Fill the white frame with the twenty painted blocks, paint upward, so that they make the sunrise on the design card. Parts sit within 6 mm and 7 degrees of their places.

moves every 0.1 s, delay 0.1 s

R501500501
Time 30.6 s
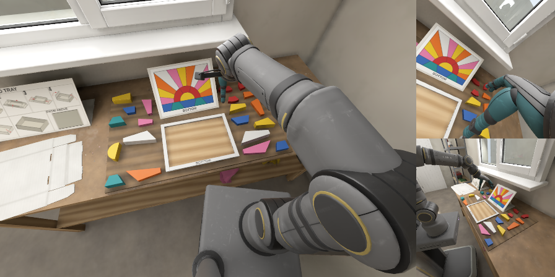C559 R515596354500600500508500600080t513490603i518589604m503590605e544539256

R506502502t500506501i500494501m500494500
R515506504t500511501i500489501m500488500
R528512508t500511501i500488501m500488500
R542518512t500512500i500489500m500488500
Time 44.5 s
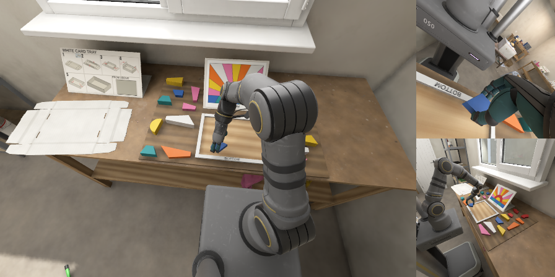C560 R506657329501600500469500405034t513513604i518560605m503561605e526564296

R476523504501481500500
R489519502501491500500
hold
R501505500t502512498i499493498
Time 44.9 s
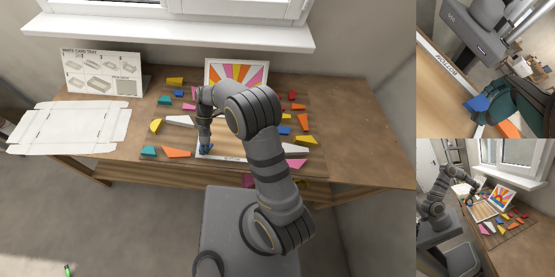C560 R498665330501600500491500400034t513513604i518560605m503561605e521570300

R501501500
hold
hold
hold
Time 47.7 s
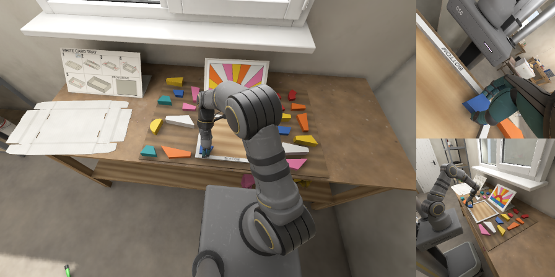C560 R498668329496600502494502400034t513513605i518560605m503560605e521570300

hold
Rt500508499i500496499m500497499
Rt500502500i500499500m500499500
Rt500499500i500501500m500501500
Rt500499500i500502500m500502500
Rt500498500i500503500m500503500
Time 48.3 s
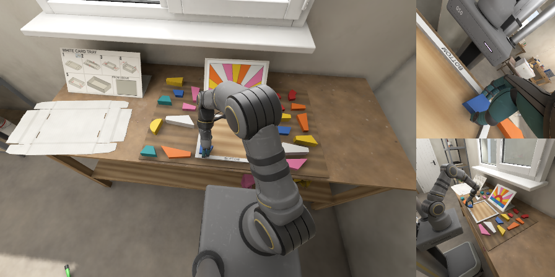C560 R498668330496600502494502400037t513511605i518561605m503562605e521570300

Rt500498500i500504500m500503500
Rt500496500i500505500m500504500
Rt500497500i500506501
Rt500499500
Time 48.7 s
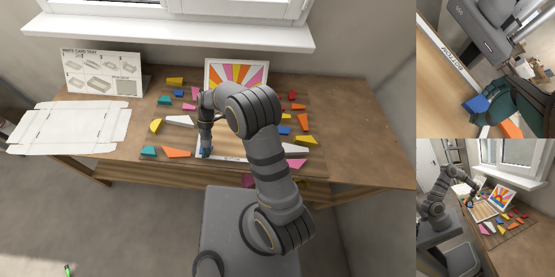C560 R498668330496600502494502400045t513508605i518565605m503566605e521570300

Ri499505500
R501498500
R501489499
R500479503500502500500i500502500
R496471513500510500500t500501500i501500500m500502500
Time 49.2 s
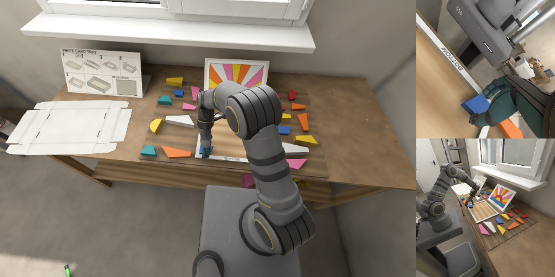C560 R498666329496600502494502400046t513508605i517569605m503566605e522568299

R491470526500519500500t500502500
R487478540499531499500
R483488551499538499500
R481496557499543499500
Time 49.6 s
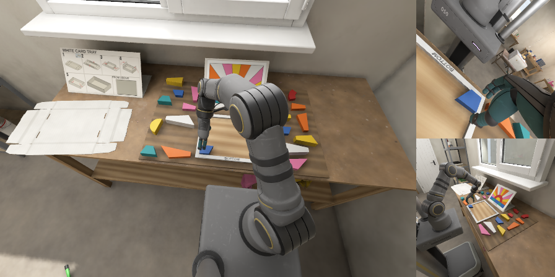C560 R495657339498600503470502405046t513510605i518569605m503568605e524570302

R480499559499545500500e499527522
R480500559499546500500
R480500560499546501500
R480500560500546501500
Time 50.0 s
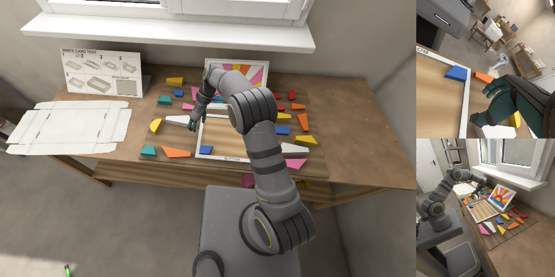C560 R487657358500600501426501432046t513510605i518569605m503568605e523580309

R480500560500546501500
R480501559500545500500
R481503556500543501500
R483508549500538501500
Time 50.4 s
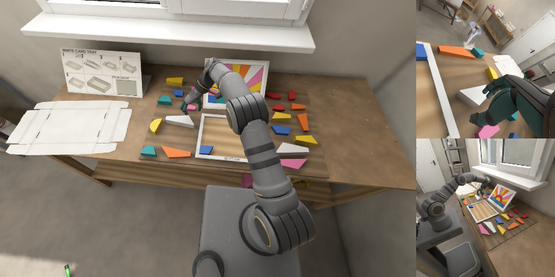C560 R479657380501600500401501485046t513510605i518569605m503568605e523590314

R486512539500530501500
R491515526501520501500
R496515514
hold
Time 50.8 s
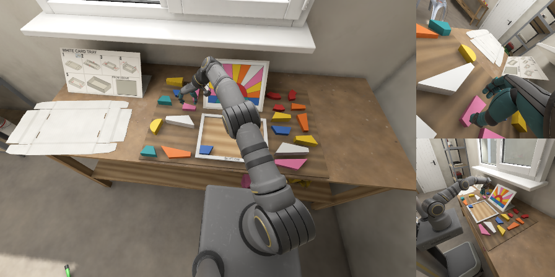C560 R476661390500600499401500512046t513510605i518569605m503568605e522599317

R500505502
hold
R501500500
hold
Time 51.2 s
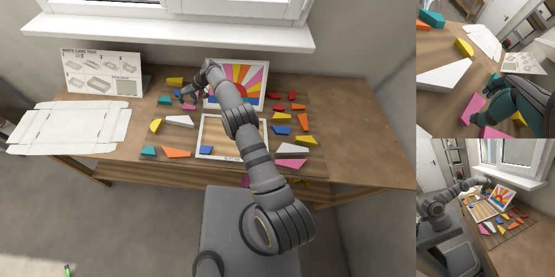C560 R475663391500600500401500514046t513510605i518569605m503568605e522600317

hold
hold
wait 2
Rt500496500i500504501m500505500
Rt500491500i500509501m500510500
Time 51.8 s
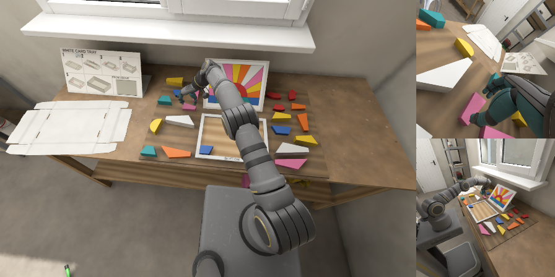C560 R475663391500600500401500513047t513510605i518570605m503569605e522600317

Rt500485500i500514500m500515500
Rt500486500i500512500m500513500
hold
Ri500503500
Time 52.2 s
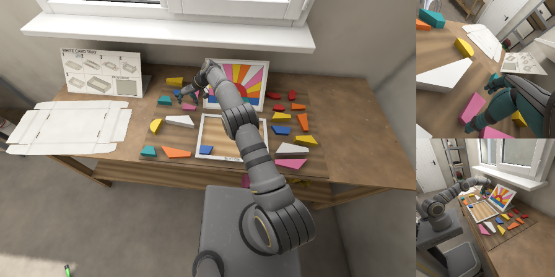C560 R475663391500600500401500513078t513494605i518585606m503584605e522600317

hold
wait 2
R501500500
R501504500
R501509501
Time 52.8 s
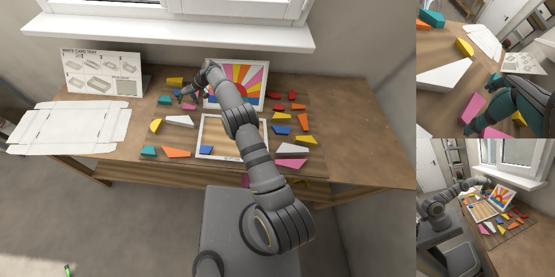C560 R475663391500600500401500513079t513493604i518585606m503585605e522600317

R501515501
R501517500
R500516500500501500500
R500512500
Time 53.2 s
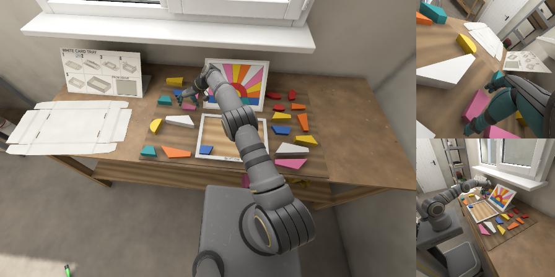C560 R475669391500600500401500514079t513493604i518585606m503585605e522603317

R500506500
hold
hold
hold
R501500500t500506500i500497500m500495500
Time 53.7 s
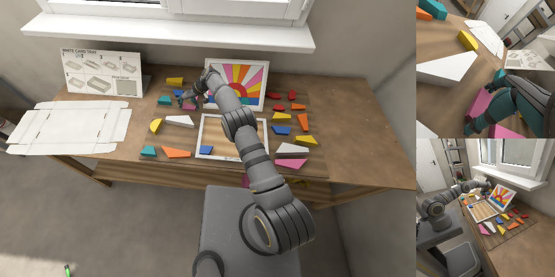C560 R475671391500600500401500514079t513493604i518585606m503585605e522604318

hold
Rm500495500
Rt500504500i500497499m500495500
Rt500505500i500496500m500495500
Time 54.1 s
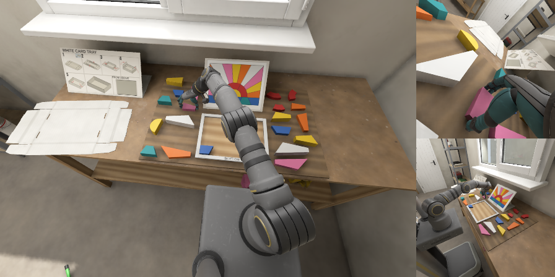C560 R475671391500600500401500514068t513499604i518581606m503579605e522605318

Rt500506500i500496500m500495500
Rt500501500i500495500m500501500
hold
Rt499503500i500501500m500499500
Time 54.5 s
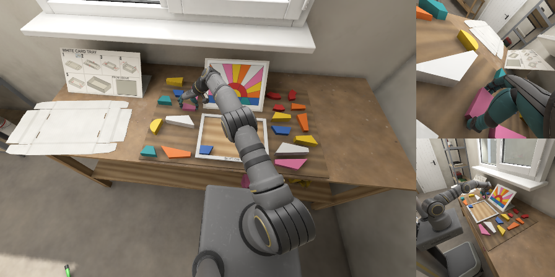C560 R475671391500600500401500514065t513500604i518577605m503579605e522605318

Rt500509501i500499501m500497500
Rt500514501i500496501m500496500
Ri500493501m500495500
R501493500t500512500i500492500
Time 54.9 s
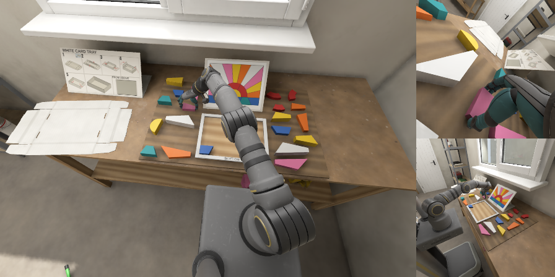C560 R475671391500600500401500514063t513503605i518578606m503579605e522605318

R501484500
R503471495
R507460486
R513460472e499435477
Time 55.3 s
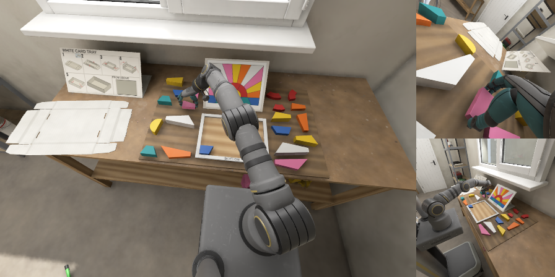C560 R476663390500600500401500514063t513503605i518577605m503579605e522597316

R521472456e503428467
R528485442e508430462
R533494431e515435458
R535498425499501499500e519443455
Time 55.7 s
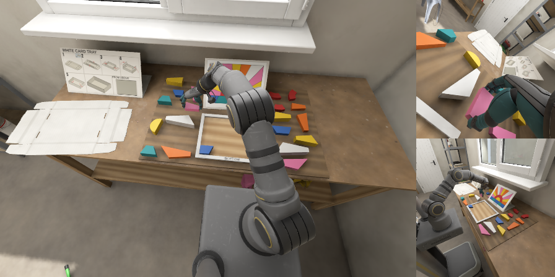C560 R484656373500600501401499515062t513503605i518577605m503579605e525573304

R537500423e521451454
R536502424e521461455
R532508433
R526514446t501512500i499494501
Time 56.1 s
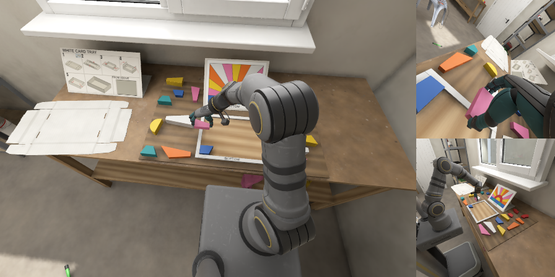C560 R496657348500600501401500516062t513503605i518577605m503579605e532558289

R517518465
R510517482
R504512494499500500500
hold
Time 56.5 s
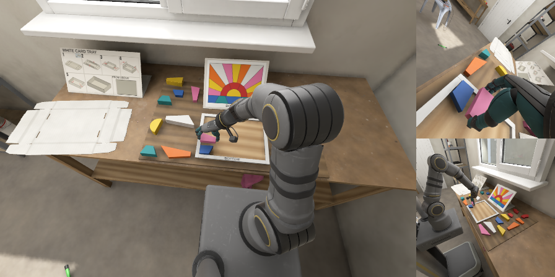C560 R500662339500600500401500516063t513503605i517578606m503579605e534556287

hold
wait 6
R501500500
R501501500500499500500
R501502500499498500500
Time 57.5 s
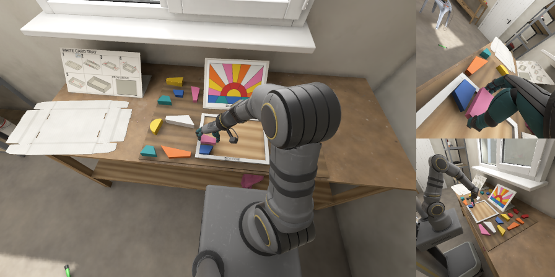C560 R500663339500600500401500516063t513503605i517578606m503579605e534556288

R501504500
R502505500499498500500
R501505499
R501505499
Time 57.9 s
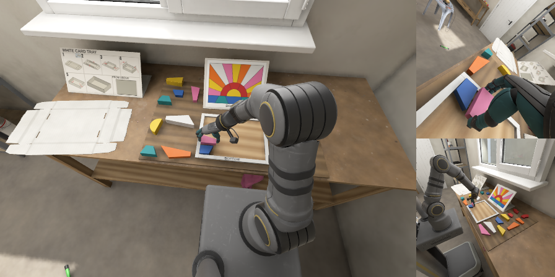C560 R501664339501600499401501513063t513503605i517578606m503579605e533557289

R501505499
R501506500
R500506500
R499505500
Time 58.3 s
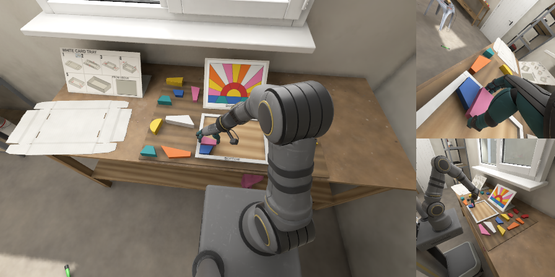C560 R501666339501600499401501513063t513503605i517578606m503579605e533558291

R499505500
R500504500
hold
hold
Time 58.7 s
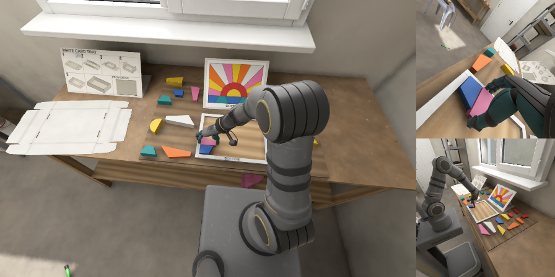C560 R500668339500600499401501513062t513503605i517578606m503579605e533559292

hold
Rt500508500i500495500m500496500
Rt500502500i500499500m500499500
Rt500499500i500501500m500501500
Rt500499500i500502500m500502500
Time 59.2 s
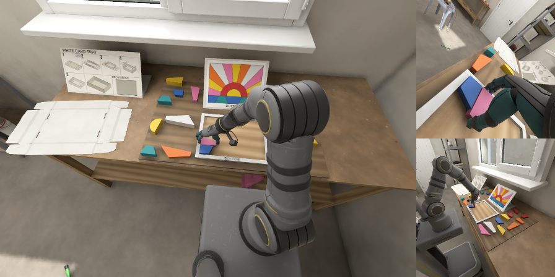C560 R500668339500600499401501513064t513502605i517578606m503579605e533559292

Rt500498500i500502500m500503500
Rt500498500i500503500m500503500
Ri500501500m500503500
Ri500499500m500503500
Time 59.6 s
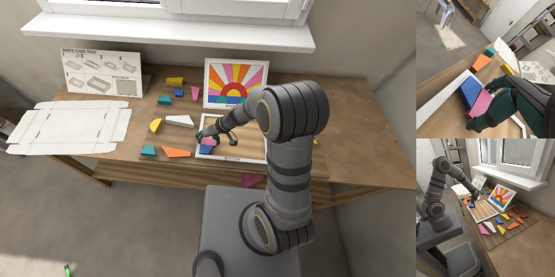C560 R500668339500600499401501513069t513499604i518581606m503582605e533559292

R500498500m500503500
R500488500
R504478502500501500500t500498500m500501500
R519470508501507500500i500502500m500499500
R537470517502514500500
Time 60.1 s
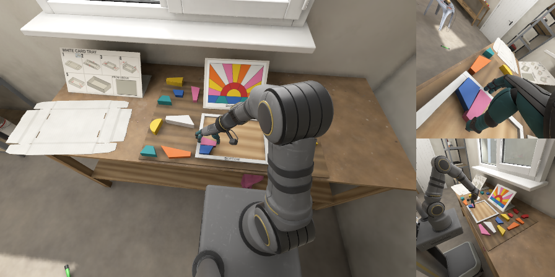C560 R501663339500600499401501514071t513498604i518580606m503584605e534556288

R556479526502522499500
R569489533503527499500i500501500
R576497537503530499500
R579499538503531498500
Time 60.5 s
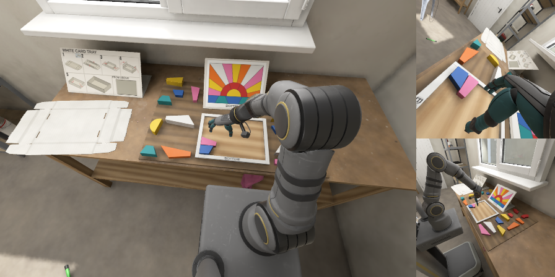C560 R519657348501600502408500538073t513497604i518582606m503583605e540555286

R579500538503531498500e511507514
R578500538503531497500e510509516
R578500538503531497500e510511519
R578500538503531496500e511513521
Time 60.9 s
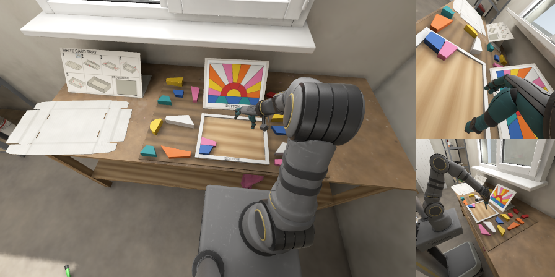C560 R546657362504600504428501569073t513497604i518582606m503583605e544558291

R579500538503532496500e511516523
R578500538503532496500
R578500539503531496500
R578500539502531496500
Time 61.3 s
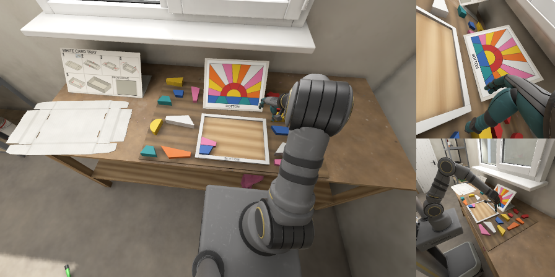C560 R572657375510599504458501591073t513497604i518582606m503583605e548564300

R578500539502531496500
R574501538501531496500
R567505534501527496500
R554510529501522496500
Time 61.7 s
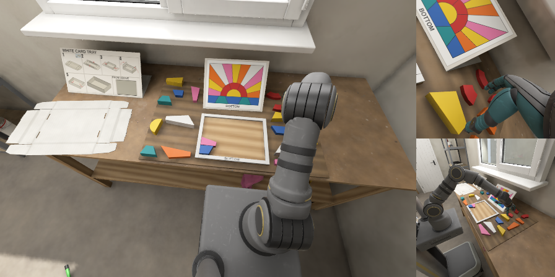C560 R599657388514599500493501600073t513497604i518582606m503583605e552577310

R535515519501515497500
R518517511
R507512505
R502506502
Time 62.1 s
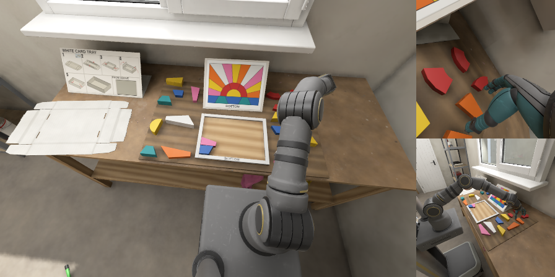C560 R610662394517599498510501600073t513497604i518582606m503583605e555586314

hold
hold
hold
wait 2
R500500500
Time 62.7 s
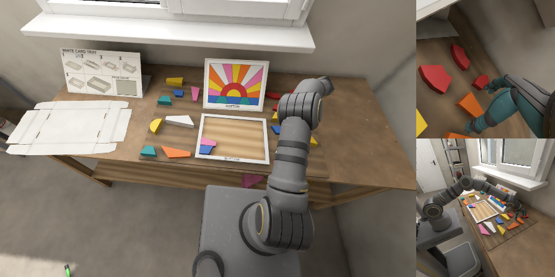C560 R611663394517599498510500600073t513497604i518582606m503583605e555586315

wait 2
Rt499504500i500498500m501497500
Rt499509500i500492500m501491500
Rt500512500i500489500m500488500
Rt500510500i500490500m500488500
Rt500504500i500497500m500495500
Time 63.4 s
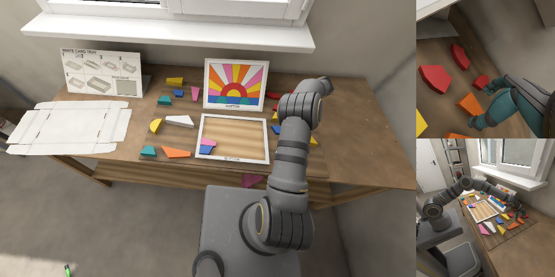C560 R611663394517599498510500600052t513507605i518572606m503572605e555586315

Rt500503500i500497500m500496500
Rt500502500i500499500m500499500
R501500500t500506500i500496500m500498500
R500505500t500501500i500498500m500499500
R500511500t500503500m500498500e499507503
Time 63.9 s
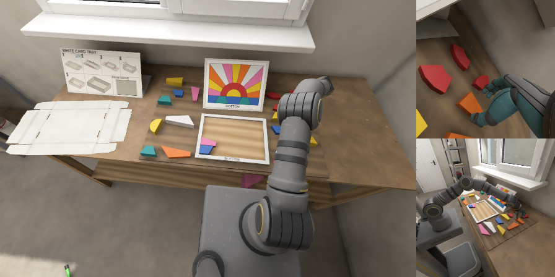C560 R611663394517599498510500600043t513512605i517568606m503568605e555586315

R500518500t500498500m500499500
R500521500m500500499
R500520500m500501500
R500515500
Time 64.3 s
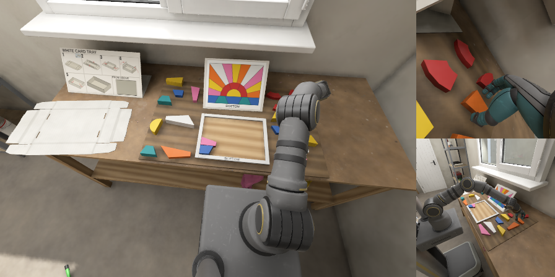C560 R611670394517599498510500600044t513511605i517568606m504568605e556590316

R500509500
hold
hold
hold
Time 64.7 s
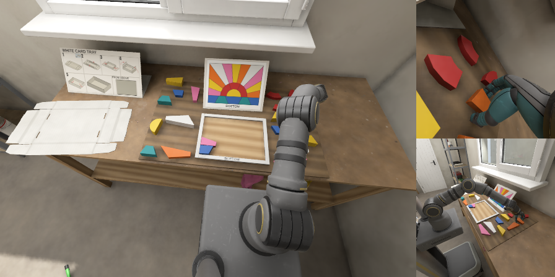C560 R611672394517599498510500600045t513511605i517568606m503568605e556591316

Rt500503500i500497500m500497500
Rt500505500i500495500m500495500
Rm500495500
Rt500505500i500494500m500495500
Rt500504500i500493500m500495500
Rt500504500i500493500m500495500
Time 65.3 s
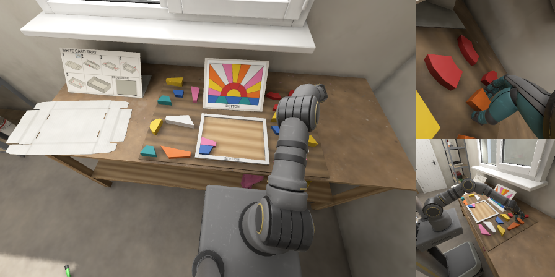C560 R611672394517599498510500600034t513516605i517562606m504563605e556591316

Rt500501500i500498500m500495500
Rt500499500i500499499m500495500
Rm500497500
Rt500506499i500494499m500500499
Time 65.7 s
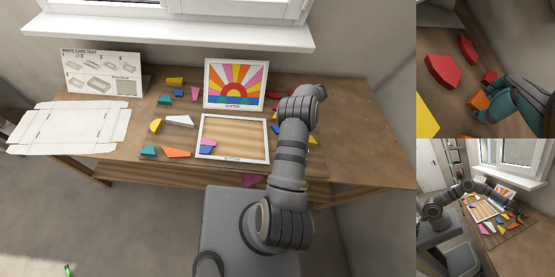C560 R611672394517599498510500600031t513515605i517560606m504558606e556591316

Rt501512498i500492499m500499499
Rt501515497i500490498m500498499
R500498500
R500489500
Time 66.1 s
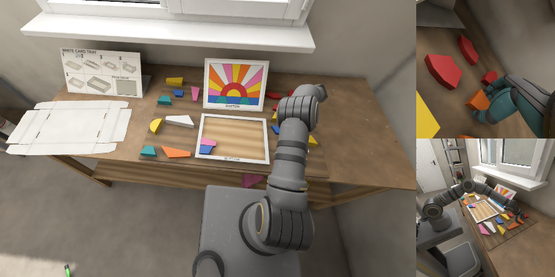C560 R611672394517599498510500600028t512517604i518558606m504558605e556591316

R500478499500501500500t501512498m500497499
R496464495500507500500
R490458489500515500500
R481465481499528500500
